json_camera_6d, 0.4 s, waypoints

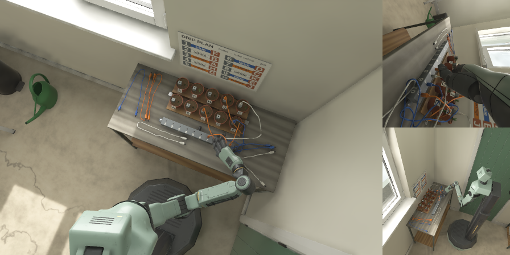R 213 105 1404, 38 -42 82, -85 -51 13, 31, tips 79 106 104, 29 159 128, 5 153 146, -20 127 144. Base. Camera 1519, 0 -24 -97
{"arm": {"position": [0.213, 0.105, 1.404], "rotation": [-0.364, 0.748, 0.556, -0.849, -0.511, 0.132], "gripper": 0.031, "thumb": [0.079, 0.106, 0.104], "index": [0.029, 0.159, 0.128], "middle": [0.005, 0.153, 0.146], "ring": [-0.020, 0.127, 0.144]}, "base": [0.000, 0.000, 0.000]}

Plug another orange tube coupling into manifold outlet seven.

{"arm": {"position": [0.212, 0.105, 1.404], "rotation": [-0.366, 0.748, 0.553, -0.849, -0.512, 0.130], "gripper": 0.035, "thumb": [0.068, 0.124, 0.089], "index": [0.035, 0.172, 0.116], "middle": [0.006, 0.186, 0.119], "ring": [-0.023, 0.177, 0.112]}, "base": [0.000, 0.000, 0.000]}
